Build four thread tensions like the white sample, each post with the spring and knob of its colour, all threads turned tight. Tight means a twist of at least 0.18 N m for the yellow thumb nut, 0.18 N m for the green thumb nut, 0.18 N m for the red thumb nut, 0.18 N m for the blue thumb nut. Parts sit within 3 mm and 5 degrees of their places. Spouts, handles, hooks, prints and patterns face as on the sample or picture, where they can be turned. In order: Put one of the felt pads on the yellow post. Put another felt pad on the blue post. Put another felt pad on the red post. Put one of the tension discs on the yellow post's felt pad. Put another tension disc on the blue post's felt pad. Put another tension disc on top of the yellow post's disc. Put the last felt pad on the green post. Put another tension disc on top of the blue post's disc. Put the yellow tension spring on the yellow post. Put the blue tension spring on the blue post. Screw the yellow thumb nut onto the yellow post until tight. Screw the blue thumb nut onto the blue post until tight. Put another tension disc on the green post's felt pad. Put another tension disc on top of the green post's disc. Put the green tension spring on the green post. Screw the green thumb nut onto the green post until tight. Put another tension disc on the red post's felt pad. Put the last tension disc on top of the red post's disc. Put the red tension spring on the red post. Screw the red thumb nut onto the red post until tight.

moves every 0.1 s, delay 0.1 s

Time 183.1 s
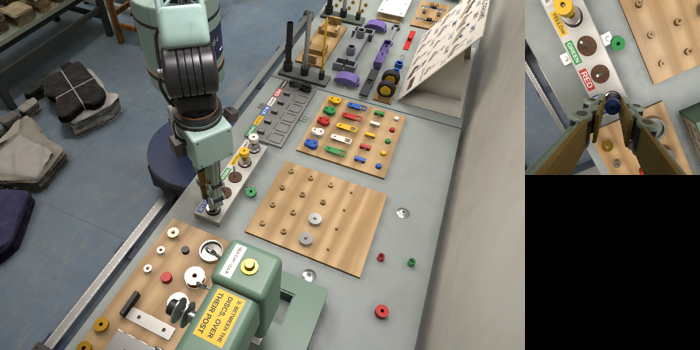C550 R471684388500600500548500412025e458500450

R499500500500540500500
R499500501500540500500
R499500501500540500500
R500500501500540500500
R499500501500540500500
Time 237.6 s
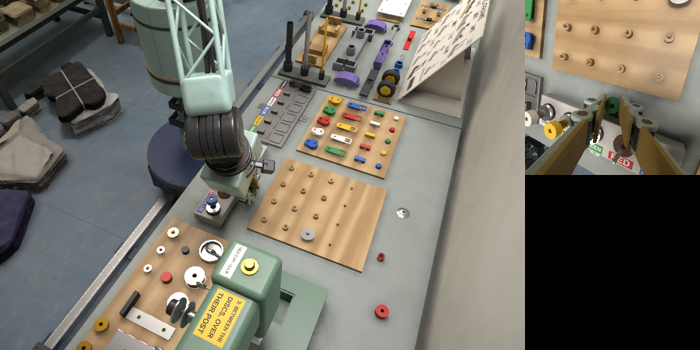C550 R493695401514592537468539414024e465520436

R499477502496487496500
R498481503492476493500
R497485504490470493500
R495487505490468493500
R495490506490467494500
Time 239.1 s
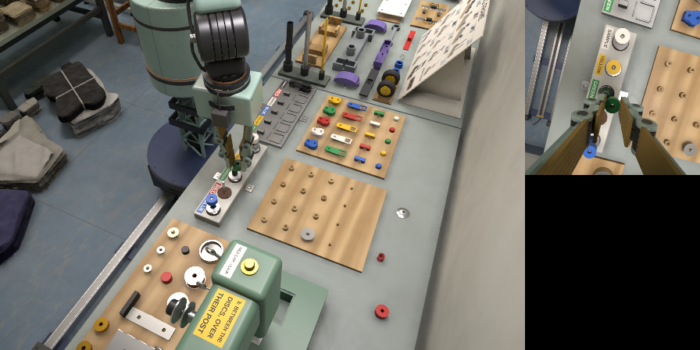C550 R484677410502600505598499478024e465491461

R494505508496480502500
R497506504499489501500
hold
R500500500
hold
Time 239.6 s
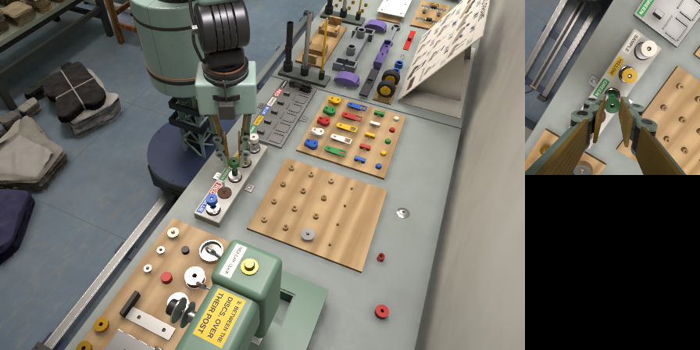C550 R483678413500600500600500503024e466488464

hold
R499501501
R499502502
R499503501
R500504500
R500507500
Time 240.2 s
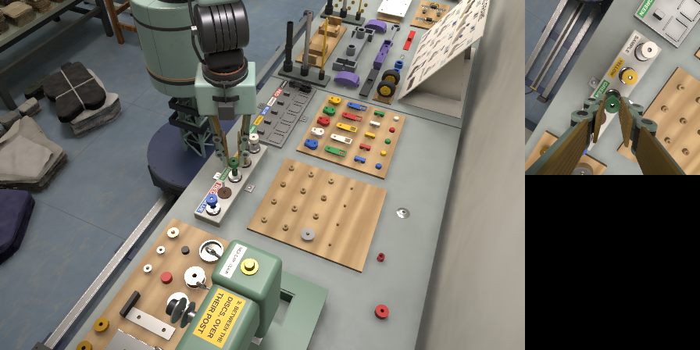C550 R482679413500600500600500503024e466489463

R500508500
R500506500
hold
hold
R500499500500516500500
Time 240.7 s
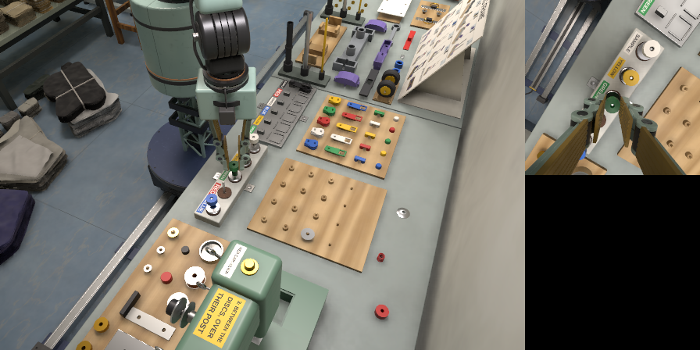C550 R482682413500600500600500503024e467490461

R500499500500533500500
R500499500500540500500
R500499500500540500500
R500499500500540500500
R499499500500540500500
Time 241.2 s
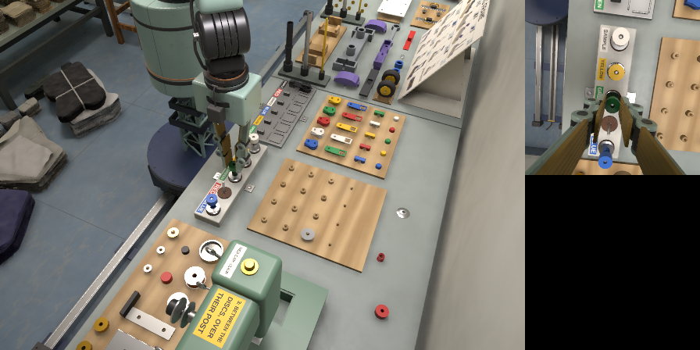C550 R482682413500600500587500451024e467490461

R499499500500540500500
R499500501500540500500
R499500501500540500500
R499500501500540501500
R499500501501540500500
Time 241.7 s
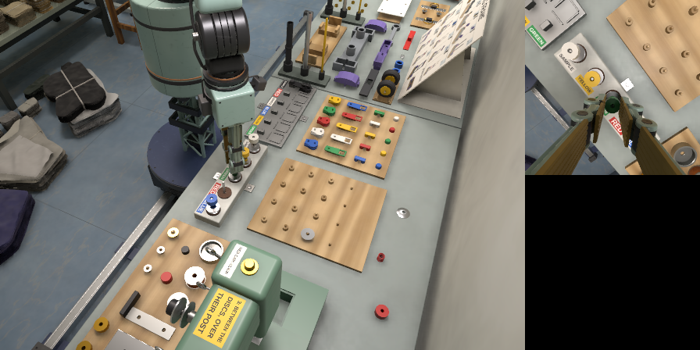C550 R482682413500600499528499404024e467490461

R499500501501540500500
R499500501500540500500
R499500501500539501500
R499500501501539500500
R499500501501540500500
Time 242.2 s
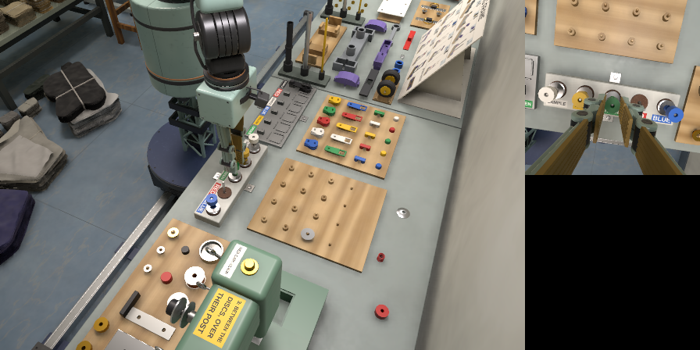C550 R482682413500600499448499414024e467490461

R499500501501540500500
R499500502500540500500
R499500502500540500500
R500500502501540500500
R499500501502540500500
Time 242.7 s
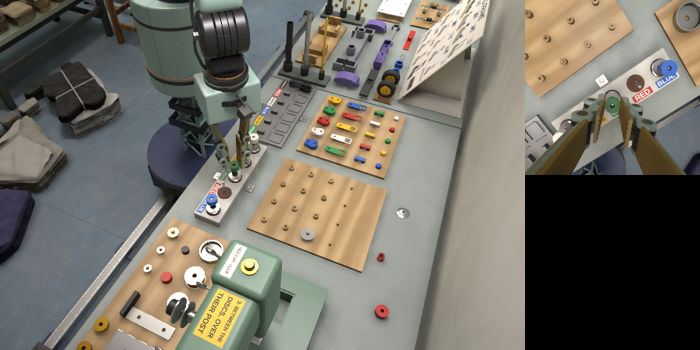C550 R482682413500600499406500467024e467490462

R499500502501540500500
R500500502500539500500
R500500502500539500500
R500500502501540499500
R500500501501540499500
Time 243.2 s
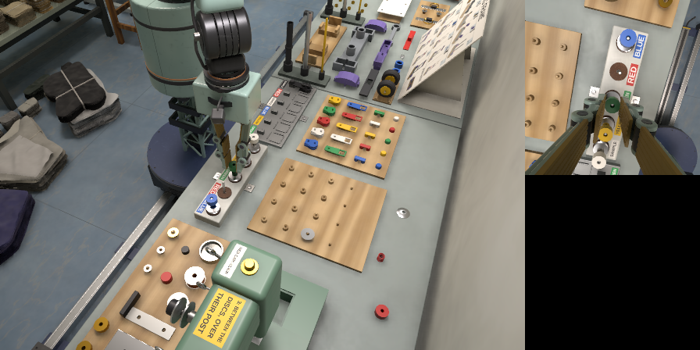C550 R482682413500600499408500540024e467490461

R500500501501540500500
R500500501500540500500
R500500501500540500500
R500500501501540499500
R500500501500540499500
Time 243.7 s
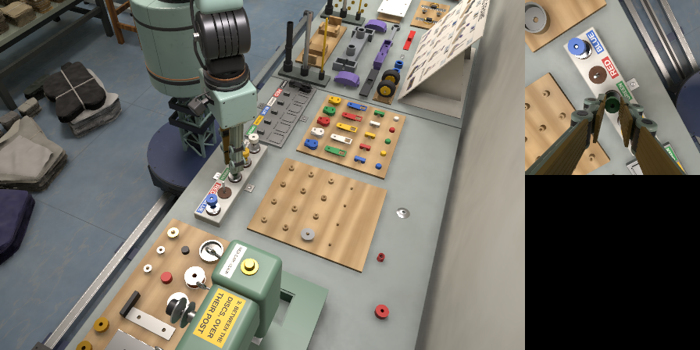C550 R482682413500600500469500595024e467491461

R500500501500540500500
R501500501500539501500
R501500501500539500500
R500500501500540499500
R500500501500540499500
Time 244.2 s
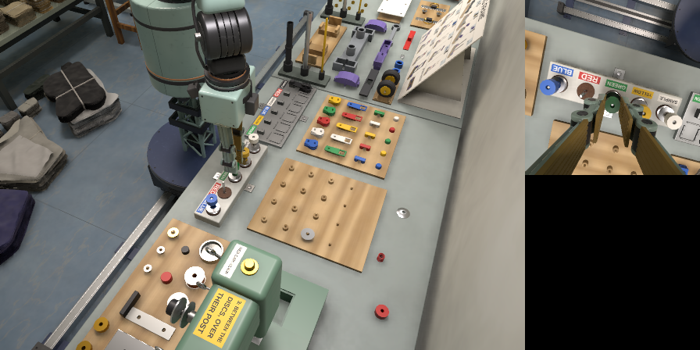C550 R482682413499600500536501593024e467491461

R500500501500539500500
R500500500500533500500
R500500500500518499500
hold
hold
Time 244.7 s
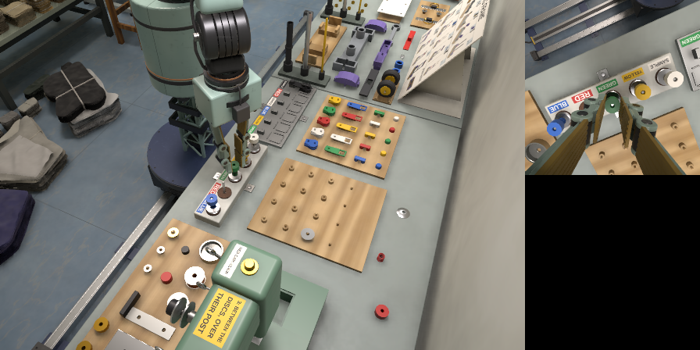C550 R482682413500600499583500555024e467490461

R500500500501483501510
R500500500501466500508
R500500501500459500500
R500500501500459500500
R501500500500460500500
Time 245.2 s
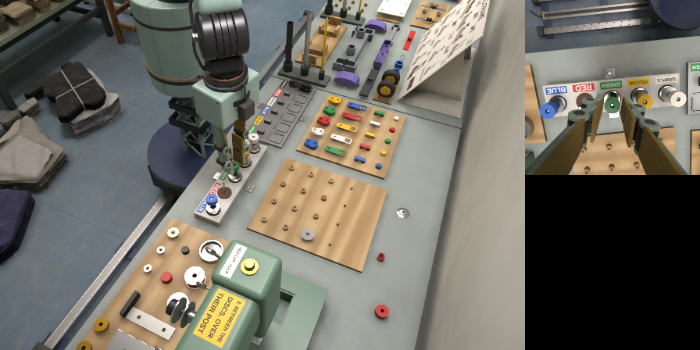C550 R482682413500600500548500588032e467490461

R500500499500460500500
R500500500500461500500
R500500500500461500500
R500501500500460500500
R500501500500460500500
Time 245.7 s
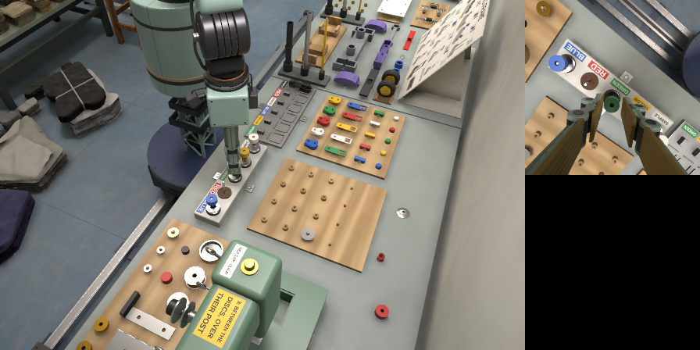C550 R482682413500600500482500598032e467491461

R500501500500460500500
R500500500500460500500
R500500500500460500500
R500500500500460500500
R500500500500461500500
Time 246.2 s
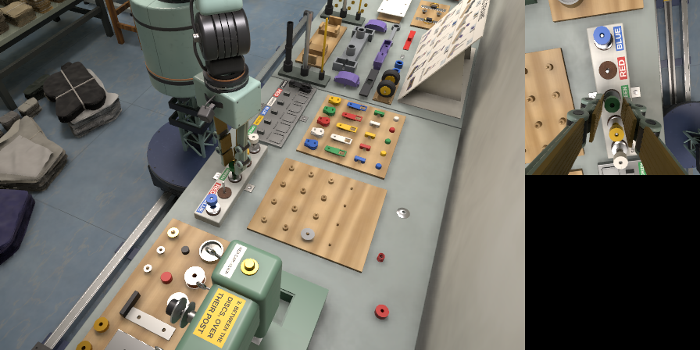C550 R482682413500600500419500559032e467491461

R500501500500461500500
R500501500500460500500
R500501500500460500500
R500500500500460500500
R500500500500460500500
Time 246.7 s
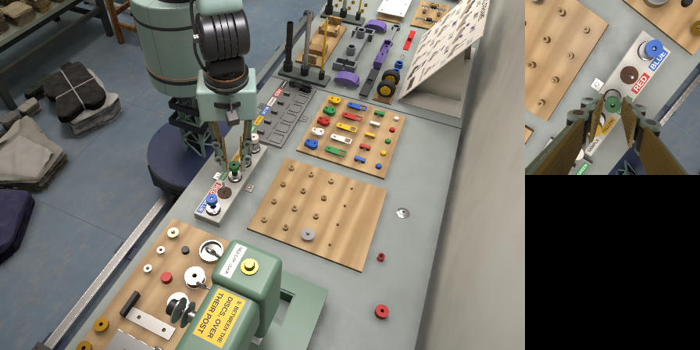C550 R482683413500600500402500480032e467491461

R500500500500460500500
R500501500500461500500
R500501500500461500500
R500500500500460500500
R500500500500460500500
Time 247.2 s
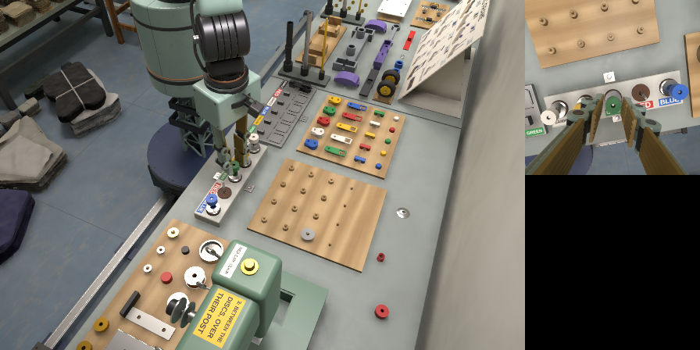C550 R482683413500600500437500423032e467491461

R500501500500460500500
R500501500500460500500
R500500500499460500500
R500500500499460500500
R500500500500460500500
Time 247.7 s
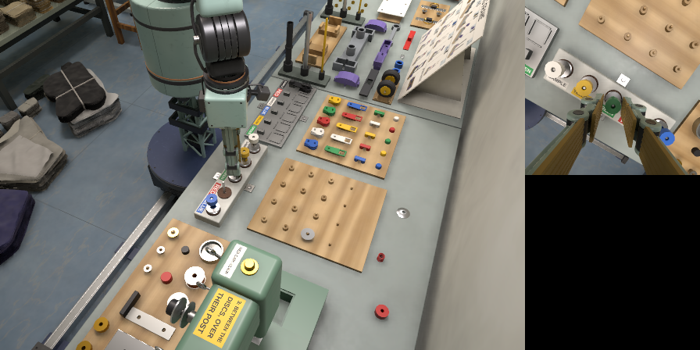C550 R482683413500600500508500400032e467491461

R500500500500461500500
R500500500500461500500
R500500500500460500500
R500501500500460500500
R500500500500460500500
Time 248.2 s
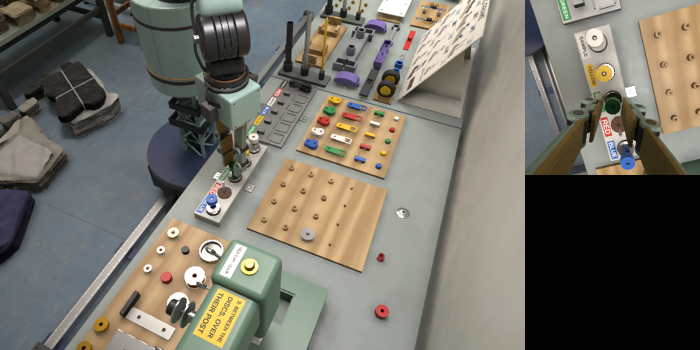C550 R482683413500600500574500433032e467491461

R500500500500460500500
R500500500500461500500
R500500500500467500500
R500500500500482500500
hold
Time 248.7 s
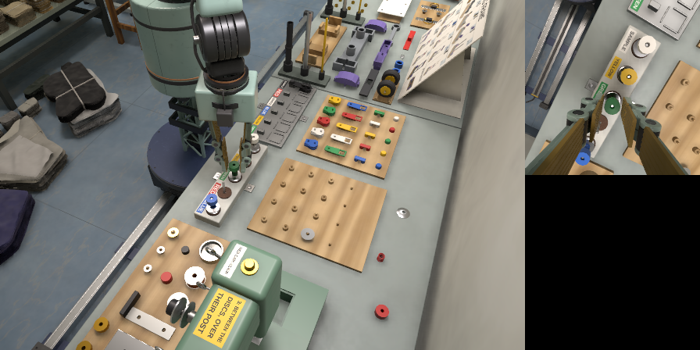C550 R482683413500600500600500499032e467491460

hold
R500500500500517500488
R500500500500534500500
R500500500500540500500
R500500500500540500500
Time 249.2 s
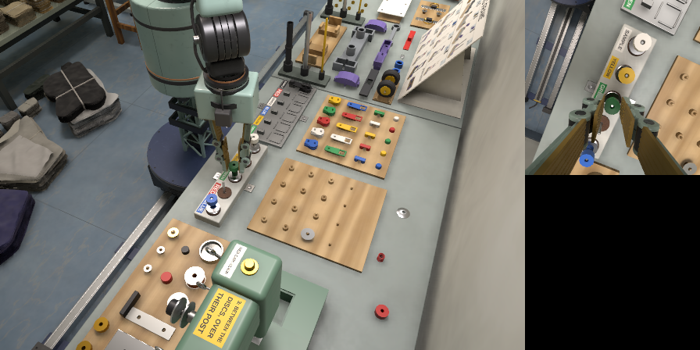C550 R482683413500600500596500472025e467491460

R500500500500540500500
R500500500500540500500
R499500500500541500500
R499500501500540500500
R499500501500539500500
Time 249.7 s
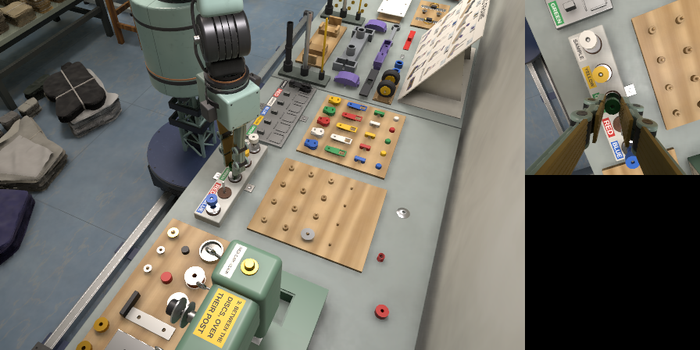C550 R482683413500600500556500417025e467491460

R499500501500540500500
R499500501501540500500
R499500501501540500500
R499500501500540500500
R499500501500540500500
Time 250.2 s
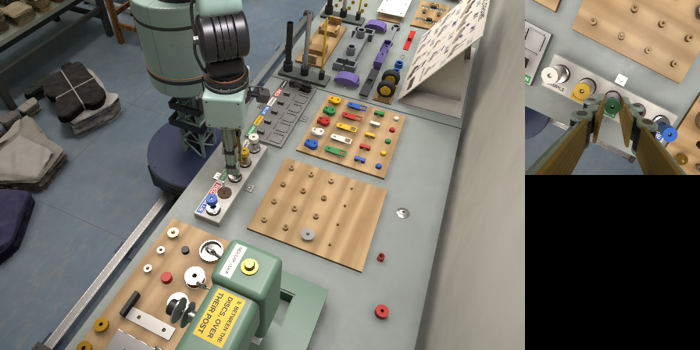C550 R482683413500600500476500403025e467491460

R499500501501540500500
R499500502501540501500
R499500502501540500500
R499500502501539500500
R499500502501539500500
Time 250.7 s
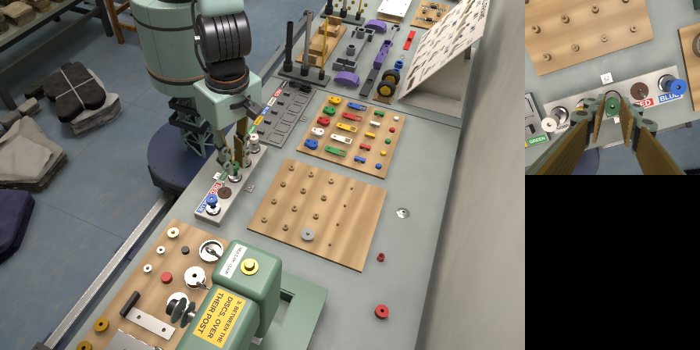C550 R482683413500600499420500440025e467491460

R500500502501540500500
R500500502500540500500
R500500502500540500500
R500500502501540500500
R500500501501540499500
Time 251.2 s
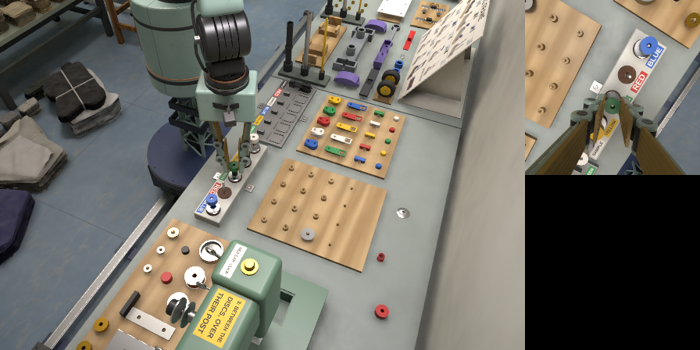C550 R482683413500600499401500511025e467491460

R500500501501540500500
R500500501500540500500
R500500502500539500500
R500500501500539499500
R500500501501540499500
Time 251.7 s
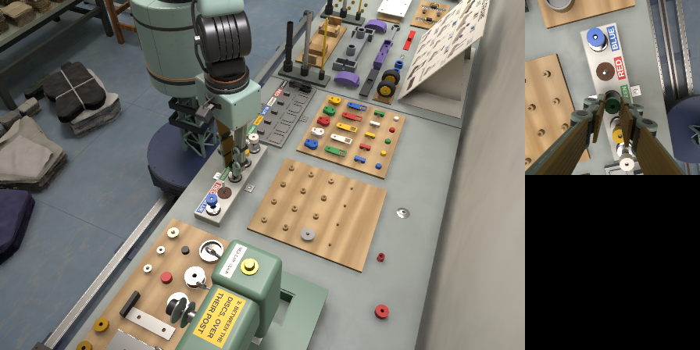C550 R482683413500600500442500581025e467491460

R500500501500540500500
R500500501500540501500
R500500501500540500500
R500500501501539499500
R500500501501539499500
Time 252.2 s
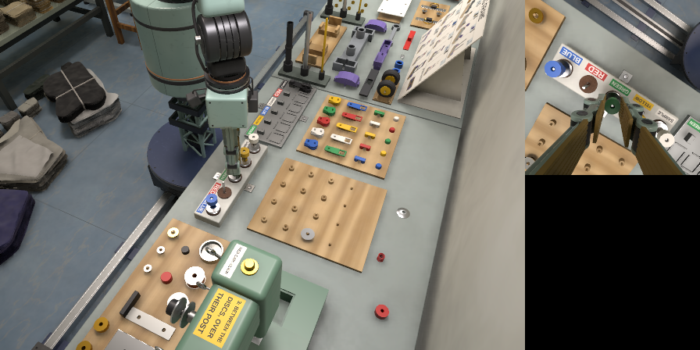C550 R482683413500600499514501599024e467492460

R501500501500540500500
R501500501500540500500
R500500501500540500500
R500500501500534500500
R500500501500518500500
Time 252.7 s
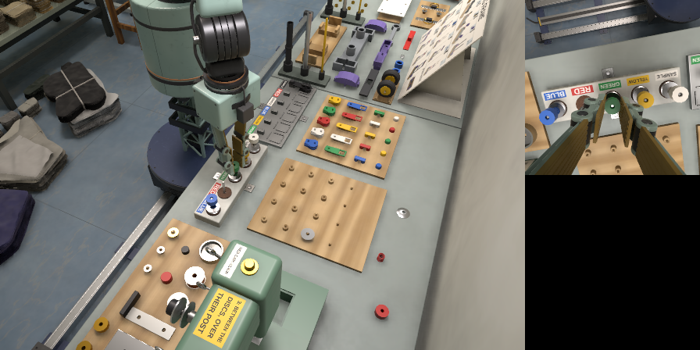C550 R482683413500600500573500568024e467491460

hold
hold
R500500501501483500510
R500500501501466500508
R500500501500460500500
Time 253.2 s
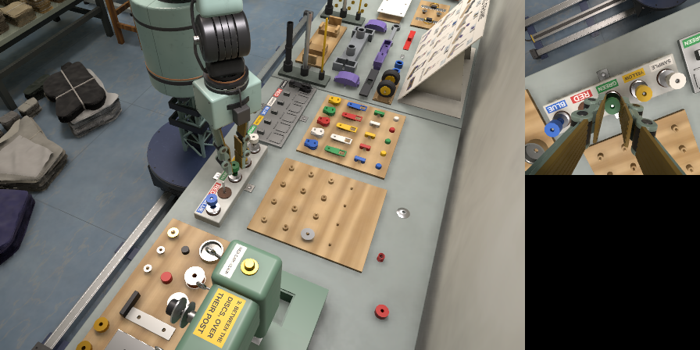C550 R482683413500600500573500568025e467492460

R500500500500459500500
R500500500500459500500
R500500500500460500500
R500500500500460500500
R500500499500460500500
